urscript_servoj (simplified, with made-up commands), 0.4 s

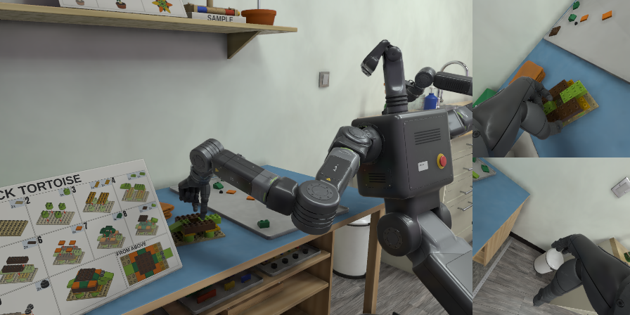R joints 68 123 -26 132 112 -66 24, 319 -387 1004, 0 0 -100, 100 0 0, 96, tips 15 -12 123, 21 106 124, 4 106 125, -13 107 122, -28 104 102. L joints 131 123 -100 103 97 -73 -30, 300 595 831, 3 1 -100, -98 18 -3, 28, tips 15 -17 124, 15 -78 125, 6 -44 69, -10 -41 62, -22 -40 56. Torso joints 152. Base. Camera -657 1149 1254, 79 -57 -23, -58 -81 0
right: servoj([1.1835, 2.1548, -0.4608, 2.3048, 1.9562, -1.1605, 0.4238])
right: rq_move(0)
right: set_thumb([0.015, -0.012, 0.123])
right: set_index([0.021, 0.106, 0.124])
right: set_middle([0.004, 0.106, 0.125])
right: set_ring([-0.013, 0.107, 0.122])
right: set_little([-0.028, 0.104, 0.102])
left: servoj([2.2777, 2.1460, -1.7414, 1.8033, 1.6907, -1.2794, -0.5308])
left: rq_move(179)
left: set_thumb([0.015, -0.017, 0.124])
left: set_index([0.015, -0.078, 0.125])
left: set_middle([0.006, -0.044, 0.069])
left: set_ring([-0.010, -0.041, 0.062])
left: set_little([-0.022, -0.040, 0.056])
set_torso([0.152])
set_base([0.000, 0.000, 0.0000])

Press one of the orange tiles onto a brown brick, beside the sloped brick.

right: servoj([1.1841, 2.1550, -0.4623, 2.3054, 1.9556, -1.1597, 0.4237])
left: servoj([2.2681, 2.1318, -1.7049, 1.8016, 1.6999, -1.3064, -0.5146])
left: rq_move(181)
left: set_index([0.015, -0.076, 0.125])
left: set_middle([0.006, -0.044, 0.074])
left: set_ring([-0.010, -0.041, 0.064])
left: set_little([-0.022, -0.041, 0.057])
set_base([0.000, 0.000, -0.0005])
